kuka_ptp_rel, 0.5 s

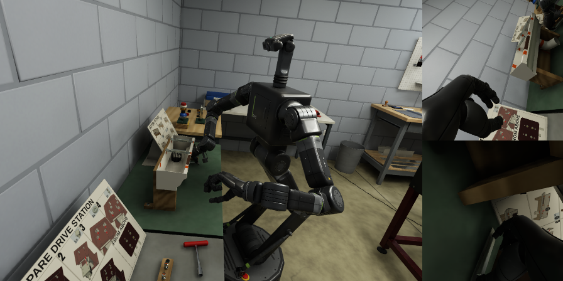R joints 38 53 -92 110 -1 -87 81, 332 -333 19, -8 -50 -86, 98 -17 0, 52, tips 14 -3 124, 14 85 125, 6 43 74, -10 40 66, -21 39 60. L joints -3 45 28 102 110 -73 -90, 417 379 301, 64 -30 -71, -15 85 -50, 22, tips 15 -28 125, 24 -65 126, 6 -65 126, -10 -40 66, -22 -39 59. Torso joints 351. Base. Camera 637 971 772, -30 -87 -40, -95 28 9

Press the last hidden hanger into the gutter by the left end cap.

R: PTP_REL {A1 0.29, A2 0.68, A3 0.32, A4 1.36, A5 0.36, A6 -0.68, A7 -0.46}
R: GRIP(35.2)
R: SET_thumb({thumb_x 0.2, thumb_y 11.5, thumb_z -0.1})
R: SET_index({index_x 1.1, index_y -12.4, index_z -1.8})
R: SET_middle({middle_x 0.0, middle_y 0.1, middle_z -4.4})
R: SET_ring({ring_x 0.0, ring_y 0.0, ring_z -4.3})
R: SET_little({little_x 1.5, little_y 1.0, little_z -4.3})
L: GRIP(21.9)
